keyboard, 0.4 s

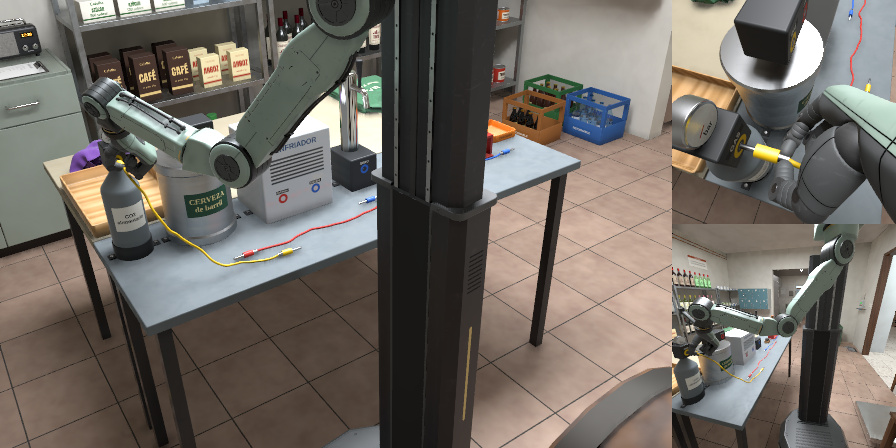R -551 674 1452, -56 81 18, 77 42 48, 0, tips 22 44 128, 25 66 132, 8 54 75, -13 52 67. Base. Camera 947, -2 50 87, 100 4 0

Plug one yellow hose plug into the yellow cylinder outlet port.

> a11 r3 w14 thumb 1 5 -3 index 1 -6 -4 middle 0 0 1
